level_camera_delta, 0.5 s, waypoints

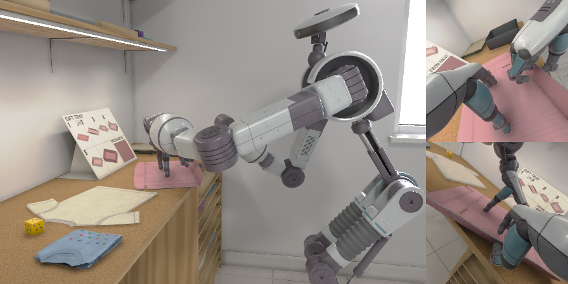R -95 408 1645, -20 98 -5, -96 -20 -21, 14, tips 24 34 133, 26 83 135, 8 54 93. L -210 405 1611, 10 99 5, 22 3 -98, 110, tips 22 7 154, 30 -123 154, 6 -124 154. Base. Camera 428, 0 17 98, 100 0 0

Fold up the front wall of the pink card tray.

R499501500500500500501t501499500i500499500m500500499 L503510499497501498482t500493501i500505501m500504500
